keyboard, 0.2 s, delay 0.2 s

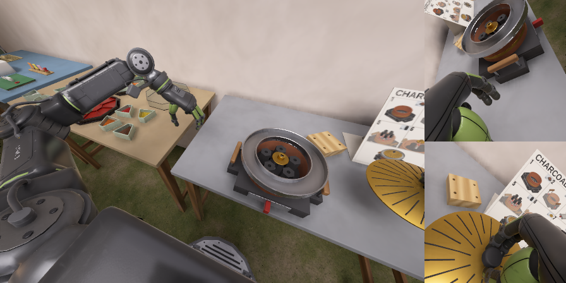R 534 325 144, 0 100 4, 35 -4 94, 14, tips 15 31 124, 24 63 126, 6 57 125, -10 43 56, -22 42 51. L -91 339 388, 1 100 1, -99 1 14, 63, tips 15 -8 124, 24 -86 125, 6 -86 125, -10 -40 66, -22 -39 60. Base. Head 23 48. Camera 515, 0 74 67, 100 0 0

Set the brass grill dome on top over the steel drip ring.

R> a42 r8 w19 q5 x14
